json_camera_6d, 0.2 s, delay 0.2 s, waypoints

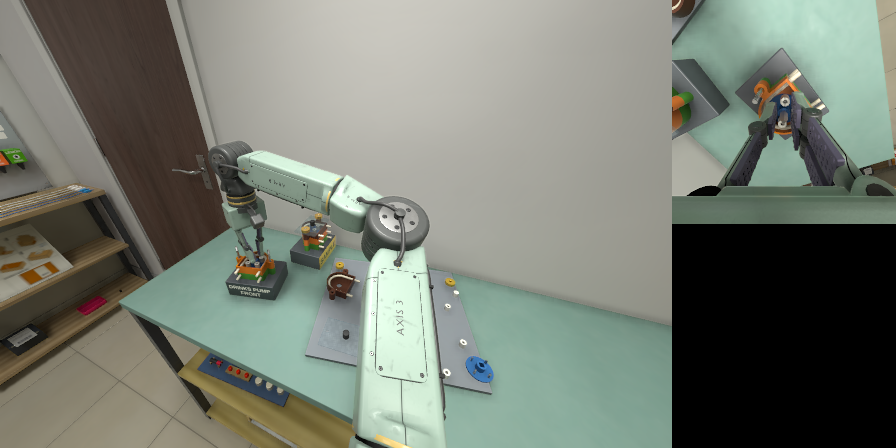R -218 74 601, 0 86 52, -76 34 -55, 17. Base. Camera 1313, 0 -86 -52
{"arm": {"position": [-0.218, 0.074, 0.601], "rotation": [0.649, 0.395, -0.651, -0.761, 0.336, -0.555], "gripper": 0.017}, "base": [0.000, 0.000, 0.000]}

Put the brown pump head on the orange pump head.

{"arm": {"position": [-0.172, 0.045, 0.584], "rotation": [0.471, 0.458, -0.754, -0.882, 0.243, -0.403], "gripper": 0.060}, "base": [-0.001, 0.000, 0.000]}
